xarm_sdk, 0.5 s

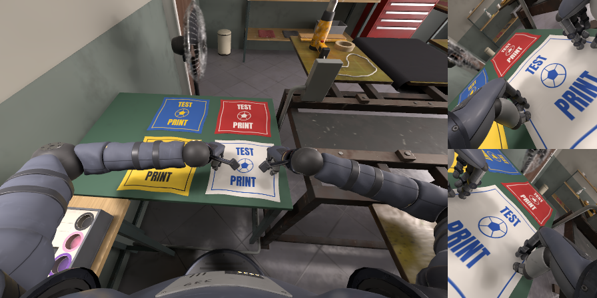R 461 -177 16, 2 0 -100, 98 17 2, 10, tips 15 23 125, 21 47 124, 4 48 125, -12 47 122, -27 49 110. L 477 23 15, 1 -1 -100, -94 33 -1, 4, tips 15 -27 124, 21 -45 124, 4 -48 124, -12 -48 122, -28 -49 110. Base. Head 0 52. Camera 123 0 560, 62 0 -79, 0 -100 0
right.set_servo_cartesian([461.1, -177.1, 15.9, 178.9, 0.1, 100.0])
right.set_gripper_position(86)
right.move_thumb(14.7, 22.7, 124.7)
right.move_index(20.8, 46.8, 124.5)
right.move_middle(4.1, 48.2, 125.1)
right.move_ring(-12.5, 47.2, 122.0)
right.move_little(-27.3, 49.4, 109.6)
left.set_servo_cartesian([476.7, 23.0, 15.2, -179.4, -0.2, -109.6])
left.set_gripper_position(39)
left.move_thumb(14.5, -27.1, 124.3)
left.move_index(20.9, -45.2, 123.8)
left.move_middle(4.1, -47.8, 124.2)
left.move_ring(-12.4, -47.6, 122.0)
left.move_little(-27.9, -49.0, 109.7)
base.move(0.0, 0.0, 0.0)
head.move(0.0, 52.0)

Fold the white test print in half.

right.set_servo_cartesian([463.0, -177.5, 13.7, 178.8, 0.1, 100.0])
right.set_gripper_position(0)
right.move_thumb(15.3, 39.4, 124.3)
right.move_index(21.3, 46.5, 124.8)
right.move_middle(4.1, 46.5, 125.6)
right.move_ring(-12.5, 47.1, 122.0)
right.move_little(-27.1, 49.2, 109.6)
left.set_servo_cartesian([479.4, 23.2, 12.2, -179.1, -0.2, -109.5])
left.set_gripper_position(0)
left.move_thumb(17.9, -58.7, 115.1)
left.move_index(19.5, -33.9, 118.7)
left.move_middle(4.9, -41.0, 122.1)
left.move_ring(-12.4, -47.3, 121.9)
left.move_little(-27.8, -48.7, 109.7)
base.move(0.1, 0.0, 0.0)
head.move(-0.2, 52.0)
